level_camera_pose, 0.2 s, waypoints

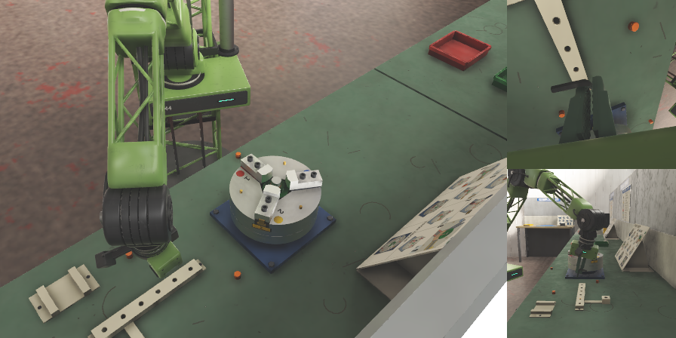R -163 752 476, -3 96 28, -66 -23 71, 6. Base. Camera 838, 2 72 70, 100 -2 0
R459688369497596528434477571006 B500500500

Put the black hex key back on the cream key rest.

R459688369497596528434477571000 B504492481
